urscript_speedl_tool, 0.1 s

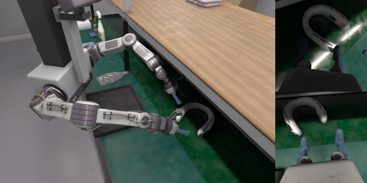R 206 658 484, 79 56 25, 43 -21 -88, 72. L 246 660 689, 64 67 -38, -43 -10 -90, 72. Base. Camera 757, 0 66 75, 100 0 0

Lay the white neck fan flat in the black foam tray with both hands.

speedl(in_tool([0.000, 0.000, 0.000, 0.00, 0.00, 0.00]), a=5) # right
rq_move(0) # right
speedl(in_tool([0.000, 0.000, 0.000, 0.00, 0.00, 0.00]), a=5) # left
rq_move(0) # left
set_base([0.016, 0.001, -0.21])
